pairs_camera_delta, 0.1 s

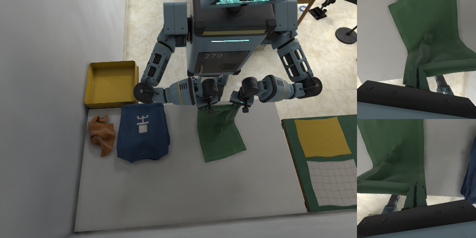R 148 -57 1002, 2 41 91, -94 32 -12, 4. L 329 -65 1005, -3 41 91, -95 -28 10, 3. Base. Camera 1114, 1 -35 -94

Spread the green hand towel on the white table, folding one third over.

R: position x=-1 y=-19 z=+30 rotation rx=+4.4 ry=-1.4 rz=+0.6 grip=-4 | L: position x=-2 y=-19 z=+30 rotation rx=+4.1 ry=+1.0 rz=-0.3 grip=+1 | base forward=+0 left=+0 turn_left=+0.0
